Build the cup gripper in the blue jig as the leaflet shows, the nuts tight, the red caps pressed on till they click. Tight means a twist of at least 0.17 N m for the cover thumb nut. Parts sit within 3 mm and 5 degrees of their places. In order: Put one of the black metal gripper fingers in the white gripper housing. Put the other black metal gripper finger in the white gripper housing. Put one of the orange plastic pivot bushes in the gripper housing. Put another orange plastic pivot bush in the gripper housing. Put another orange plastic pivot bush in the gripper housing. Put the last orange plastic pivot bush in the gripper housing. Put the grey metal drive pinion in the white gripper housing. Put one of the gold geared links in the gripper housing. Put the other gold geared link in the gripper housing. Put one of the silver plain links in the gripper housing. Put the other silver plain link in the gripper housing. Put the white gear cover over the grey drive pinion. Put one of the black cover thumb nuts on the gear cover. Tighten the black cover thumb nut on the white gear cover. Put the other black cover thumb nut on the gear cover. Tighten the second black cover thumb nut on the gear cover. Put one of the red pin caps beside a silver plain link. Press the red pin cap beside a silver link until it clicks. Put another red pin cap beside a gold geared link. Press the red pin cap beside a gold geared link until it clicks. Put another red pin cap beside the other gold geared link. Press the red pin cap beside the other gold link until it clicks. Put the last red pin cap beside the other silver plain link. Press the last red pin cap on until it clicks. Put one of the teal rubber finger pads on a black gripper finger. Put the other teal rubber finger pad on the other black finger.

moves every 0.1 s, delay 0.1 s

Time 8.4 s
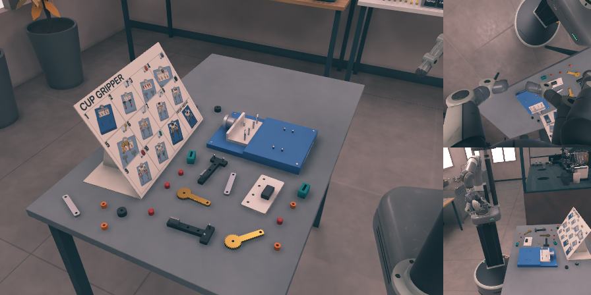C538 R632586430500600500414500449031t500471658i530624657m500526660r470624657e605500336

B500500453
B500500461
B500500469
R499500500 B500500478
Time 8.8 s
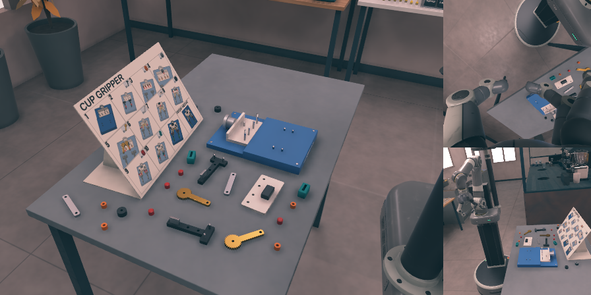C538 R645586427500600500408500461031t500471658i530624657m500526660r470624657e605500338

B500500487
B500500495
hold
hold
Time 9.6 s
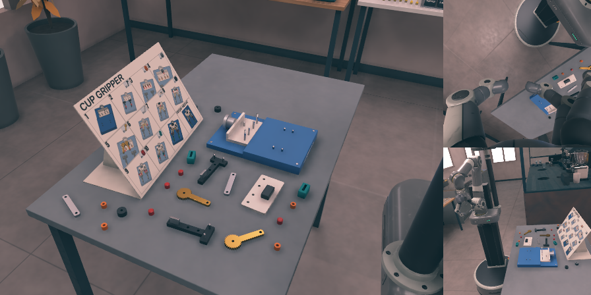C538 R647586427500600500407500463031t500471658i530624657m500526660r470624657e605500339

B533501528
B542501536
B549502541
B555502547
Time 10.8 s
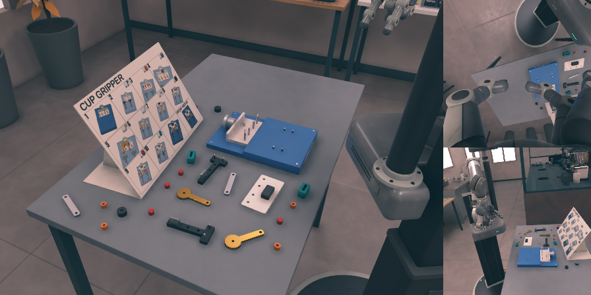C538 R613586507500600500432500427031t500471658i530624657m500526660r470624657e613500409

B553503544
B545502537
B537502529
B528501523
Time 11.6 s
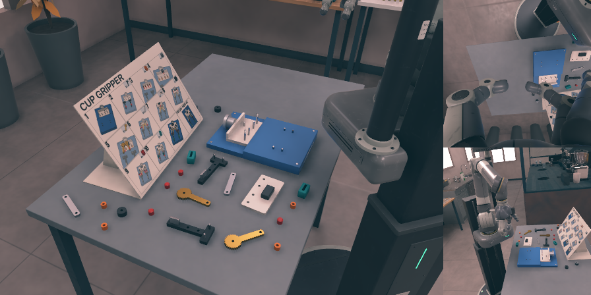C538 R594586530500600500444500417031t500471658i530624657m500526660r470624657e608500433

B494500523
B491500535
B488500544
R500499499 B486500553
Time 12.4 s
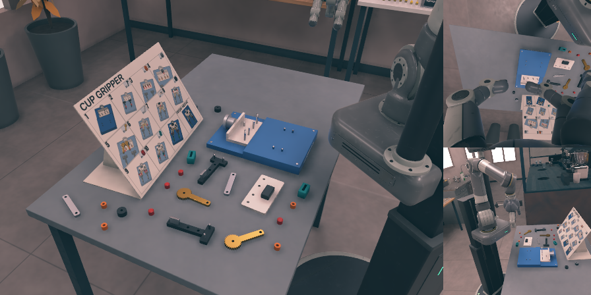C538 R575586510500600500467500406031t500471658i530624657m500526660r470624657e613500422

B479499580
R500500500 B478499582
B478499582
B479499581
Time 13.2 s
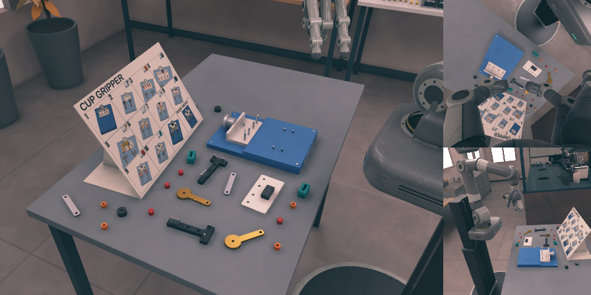C538 R556586468500600500512500401031t500471658i530624657m500526660r470624657e629500406

B487499548
R500500501 B490499538
B493500527
R500500502 B496500515
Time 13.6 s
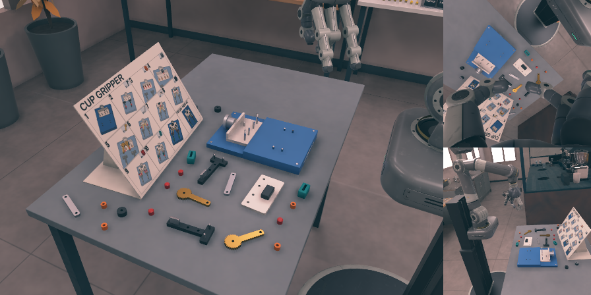C538 R555586454500600500525500403031t500471658i530624657m500526660r470624657e636500402

hold
hold
hold
hold
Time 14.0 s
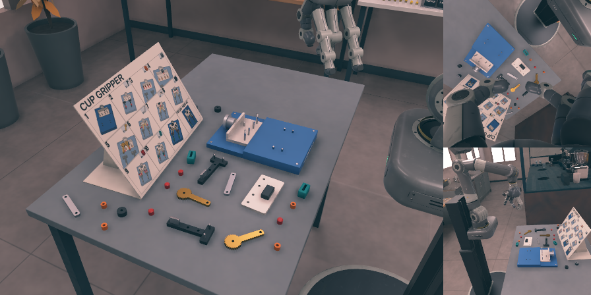C538 R554586453500600500527500404031t500471658i530624657m500526660r470624657e637500402

R497499498t500501499m500499500 B500500500
R493499495m500498499e500499507
R486505490t500506497i500496504m500491496r500496504e498498513
R479514486500502500500t500501500i500500501m500499500r500500501
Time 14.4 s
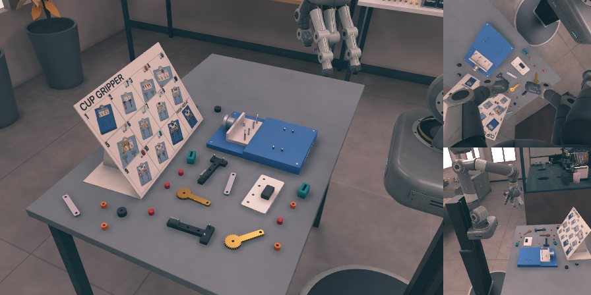C538 R552586451500600500527500404028t500472657i530624657m500524659r470624657e637500403

R473525482500504500500t500506498i500496503m500492497r500496503
R469534479500506500500t500501501i500501499m500502502r500501499
R467540477500508501500t500503499i500501499m500495499r500501499
R466542477500509501500t500499502i500503497m500503503r500503497
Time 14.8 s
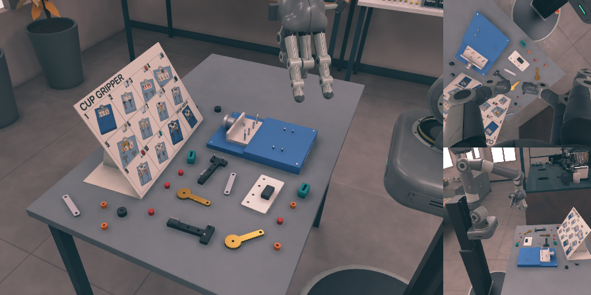C538 R540599443501600500520500402020t500476657i530620662m500519658r470620662e630499411

R466544477500510501500t500499501i500505496r500505496
R467545478500511502500t500499501
R467545478500511502500
R468545477500511502500i500504496m500501500r500504496
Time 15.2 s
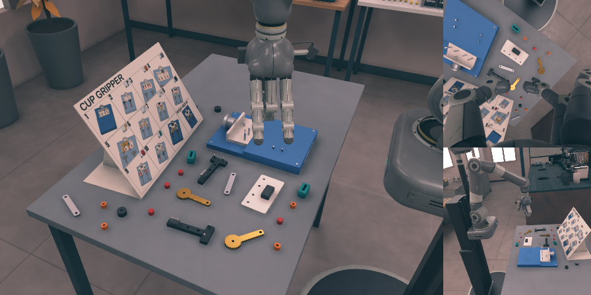C538 R525618433501600500503500400022t500476658i530622660m500521660r470622660e613499424

R468546477500512501500
R467546477500512501500
R467546478500511502500i500504496r500504496
R467545478499511502500
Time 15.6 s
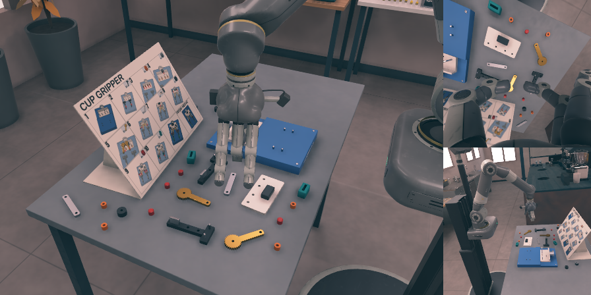C538 R511638422502600501485501401023t500476658i530621660m500522660r470621660e590507434

R467545478499510502500
R467544478500509502500
R468542478500509501500
R470539479500508501500
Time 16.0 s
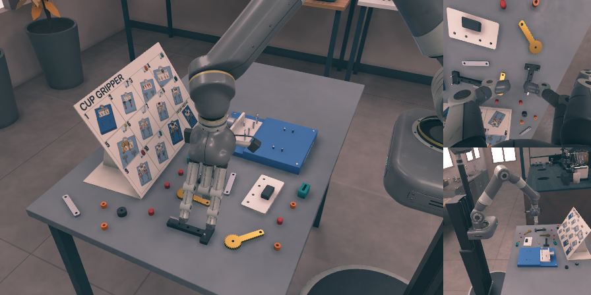C538 R497658412501600500470500404023t500476658i530622660m500522660r470622660e568520434

R473533483500505502500
R479525486
R487517491
R493511497500500501500
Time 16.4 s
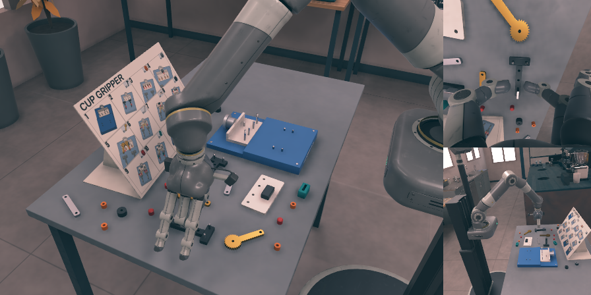C538 R486671404501600500464500407023t500476658i530622660m500522660r470622660e553533430

R497505499
R499501500
hold
hold
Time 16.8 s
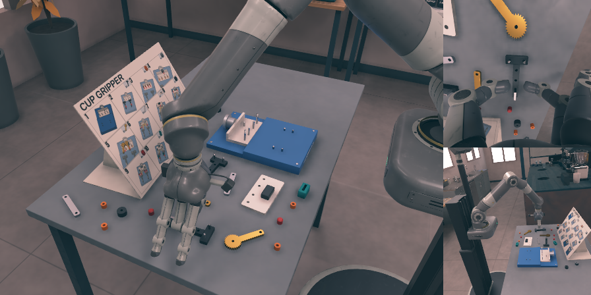C538 R485674404501600500464500407023t500476658i530622660m500522660r470622660e551535429

hold
R500505501
R500511501
R500517501
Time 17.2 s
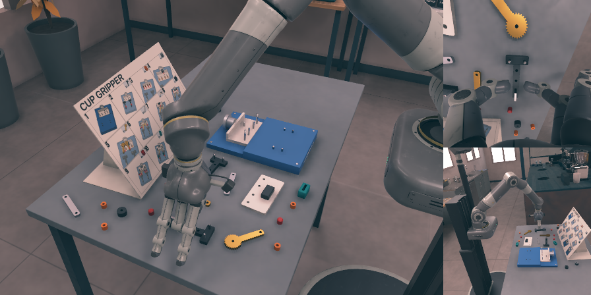C538 R485675404500600500464500407023t500476658i530622660m500522660r470622660e551536429

R500520501
R501519500
R500514500
R500509500
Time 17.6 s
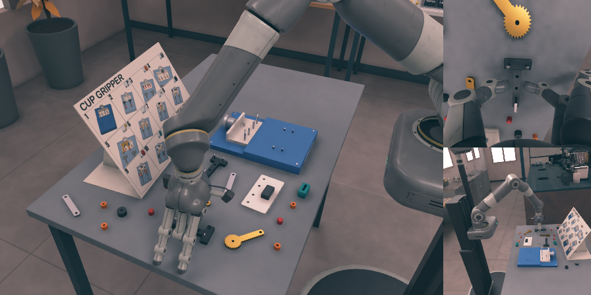C538 R485683404501600500464500407023t500476658i530622660m500522660r470622660e547540428

R500505500
hold
hold
hold
R500502500
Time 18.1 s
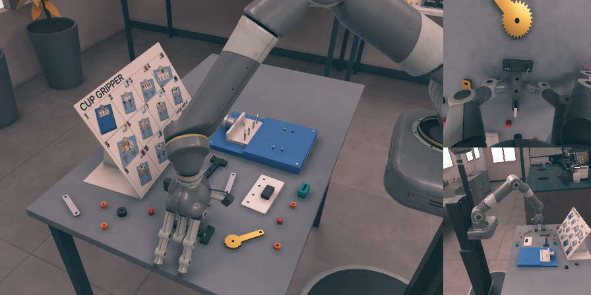C538 R485685404500600500464500407023t500476658i530622660m500522660r470622660e546542428

R500504500
R500504500
R500503500
hold
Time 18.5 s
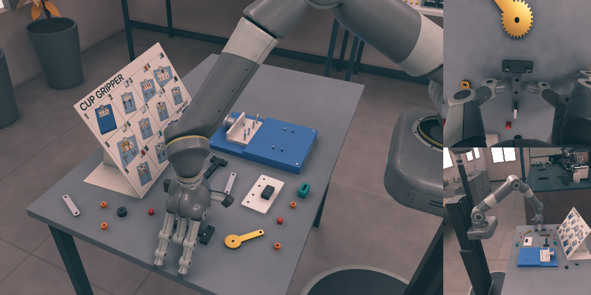C538 R485686404500600500464500407022t500476657i530622660m500522660r470622660e545543428

hold
R500502500t500505501i500503497m500496501r500503497
R501501500
R501500500m500495500
R500499500t500504500m500495500
Rm500495500
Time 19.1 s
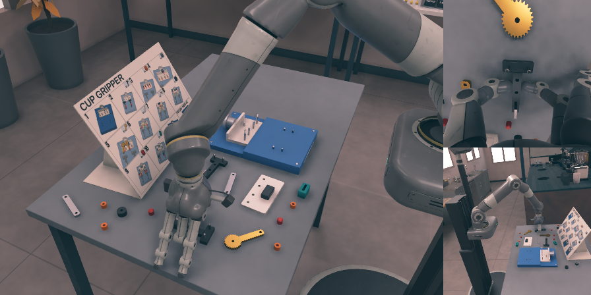C538 R485686404500600500464500407015t500480658i530621660m500518660r470621660e546542428

Rt500499499m500498499
Rt500501498i500501499m500496497r500501499
Rt500503497i500497503m500493496r500497503
R500497500i500493505r500493505
R501493500t500505498i500492506m500493497r500492506
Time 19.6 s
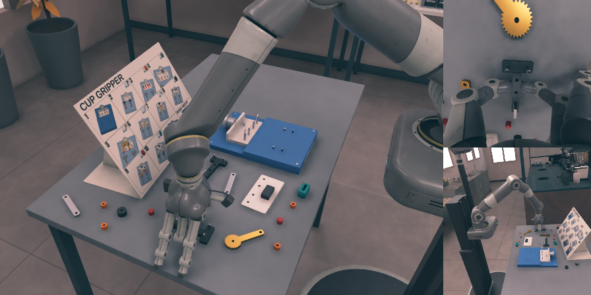C538 R485686404500600500464500407011t500480657i530619662m500515659r470619662e546542428

R501490500i500492506r500492506
R500488500i500492505r500492505
R501487502i500493505r500492505
R503488505i500495503
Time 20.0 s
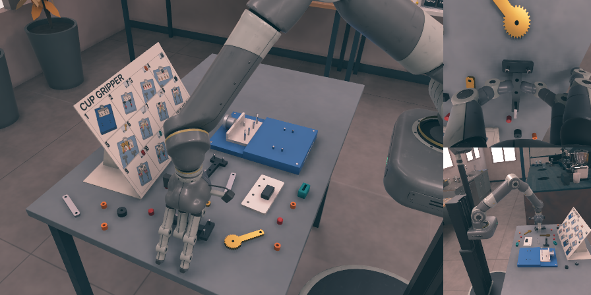C538 R485681404500600500464500407011t500481657i530608670m500515660r470608670e547540428

R508489511500501500500i500496502r500493504
R513491517500503500500i500499500
R516492521500508500500i500497501
R517492524500513500500i500496502r500497501
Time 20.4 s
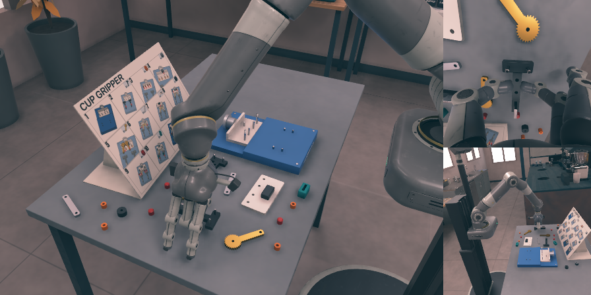C538 R489677410500600500461500408011t500481657i530604672m500515660r470601674e551535431

R520492527500519499500i500494503
R523492530500524499500i500495503r500497501
R524490532500528500500i500496502r500496502
R525490533500531500500
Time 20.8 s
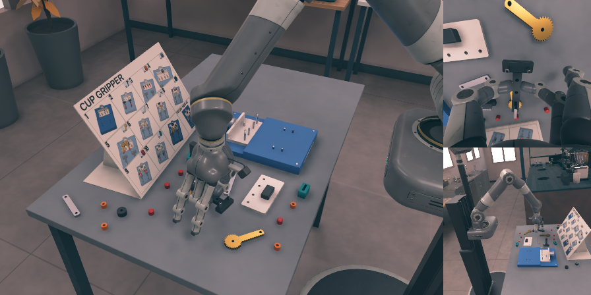C538 R500673424500600500429500429011t500481657i530598675m500515660r470597675e560526435

R525490533500532499500
R524491533501533499500
R523491532501534499500i500499500
R523491530500533499500
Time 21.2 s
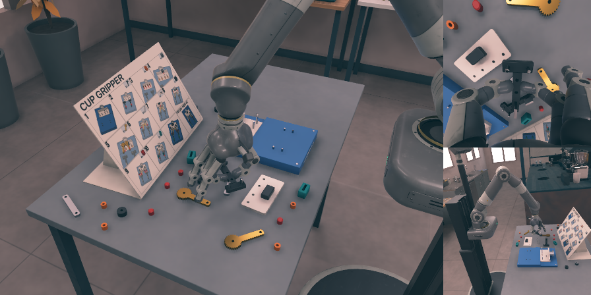C538 R509669437500600500406500467011t500481657i530596676m500515660r470595677e566521436

R523492530500533500500
R522492530500534500500
R522492529500534499500
R522492529500534499500
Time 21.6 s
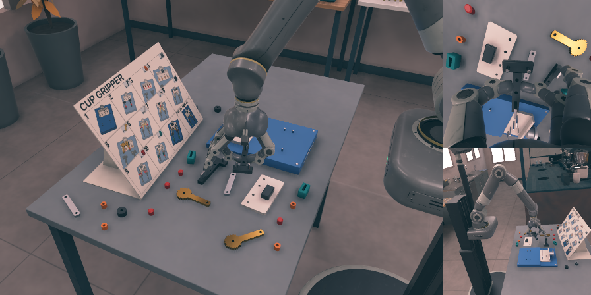C538 R519666451500600500402500519011t500481657i530595676m500515660r470595677e573516438

R522492530501534500500
R523493530501534500500
R522493530500533499500
R523494530500533499500
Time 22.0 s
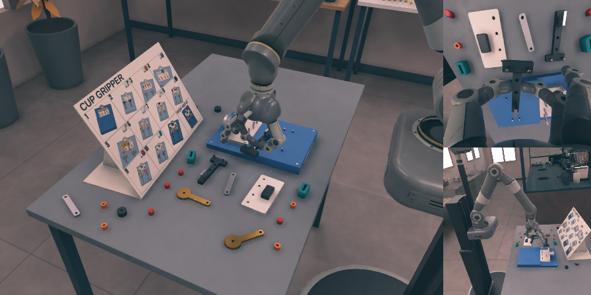C538 R528662464500600500425500566011t500481657i530595676m500515660r470595677e579513438

R523494531500534500500
R523494531500534500500
R524495532501533500500
R525497533501532499500
